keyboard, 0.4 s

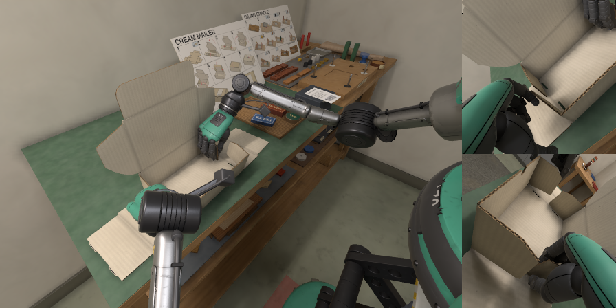R -55 459 531, -14 99 4, -64 -6 -77, 0, tips 17 41 123, 20 55 125, 4 52 126, -12 52 121, -26 50 109. L -140 422 275, -5 99 9, 62 10 -78, 45, tips 15 -6 124, 15 -89 125, 6 -44 75, -10 -40 66, -21 -39 59. Base. Camera 477, -1 65 76, 100 1 0

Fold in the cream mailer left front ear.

L> d22 r9 w18 i2 q23 j4 x4 thumb 0 -4 0 index 0 3 0 middle 0 0 -1 ring 0 0 -1
